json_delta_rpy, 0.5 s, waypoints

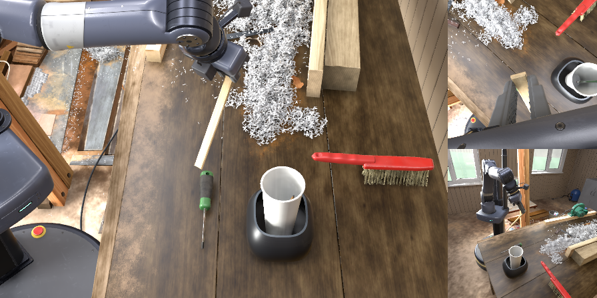R 434 474 396, -12 46 -88, 98 21 -2, 17. Camera 1046 -87 1165, -48 42 -77, 69 73 -3

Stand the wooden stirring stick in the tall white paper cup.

{"arm": {"position": {"x": 102.3, "y": 9.8, "z": 16.4}, "rotation": {"roll": 19.4, "pitch": 4.7, "yaw": -7.1}, "grip": 0.00}}
